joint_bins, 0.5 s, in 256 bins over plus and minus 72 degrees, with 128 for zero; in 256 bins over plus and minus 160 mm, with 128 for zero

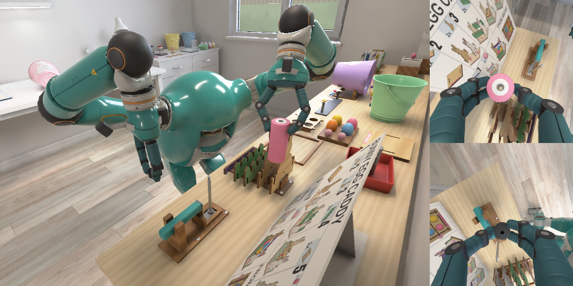R joints -13 124 81 88 115 -114 -141, 468 -366 961, 1 0 -100, -100 9 -1, 18, tips 0 -18 145, 12 17 146, -12 17 147. L joints 150 40 -62 76 -81 88 -72, 563 -95 1025, 31 -40 -86, -82 -57 -3, 34, tips 0 25 145, 12 -25 146, -12 -25 147. Torso joints 227. Base. Camera 883 -472 1261, -73 46 -50, 55 84 -3

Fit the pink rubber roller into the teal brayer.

128 128 128 128 128 128 128 8 128 128 128 128 128 128 128 128 128 136 102 126 113 125 124 135 38 128 128 128 128 128 128 128 128 128 128 128 128 128
